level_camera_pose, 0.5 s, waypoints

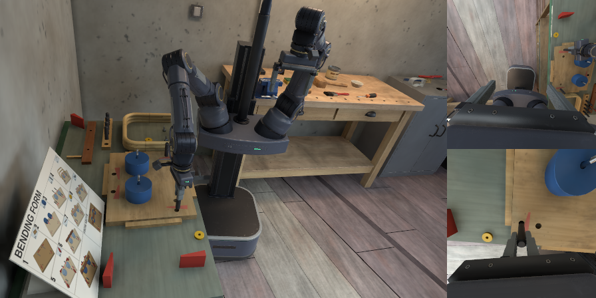R -41 754 826, 0 100 0, -43 0 90, 17. L 281 342 955, 0 100 0, -100 0 -9, 110. Base. Camera 1601, 9 54 84, 99 -16 0
R490688457500600500457500590017 L570586489500600500400500491110 B500500500

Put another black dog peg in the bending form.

R489695456500600500457500590000
